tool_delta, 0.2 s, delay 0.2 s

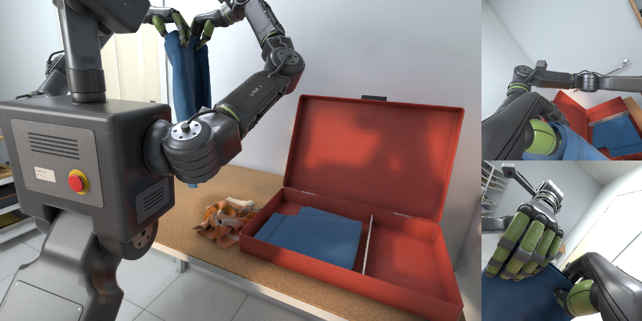R -148 -44 987, -39 91 14, -79 -41 46, 0, tips 17 46 121, 22 62 126, 4 58 125, -12 54 122, -28 56 109. L -182 -48 888, 47 86 -17, -85 50 16, 0, tips 14 -47 121, 21 -59 126, 4 -57 125, -13 -52 122, -27 -54 109. Base. Camera 501, 1 33 95, 100 -4 0

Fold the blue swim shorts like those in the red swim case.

R500499499500500500500t501519491i498482493m501494497r500500500l500500500 L501499500500500500500t504480490i499518493m501508497r500501500l500500500 B460404444
